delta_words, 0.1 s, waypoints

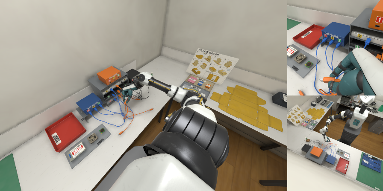R -132 540 428, -23 77 -59, -91 4 41, 0, tips 13 34 124, 17 52 126, 6 45 63, -10 42 56, -22 42 51. Base. Head -50 48. Camera 748, 0 75 67, 100 0 0

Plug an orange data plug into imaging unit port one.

R left 1 up 3 away 23 tipnear 6 cw 10 tipright 6t504527489i505472486m500500500r500500500l501499501 B499500500 E501500
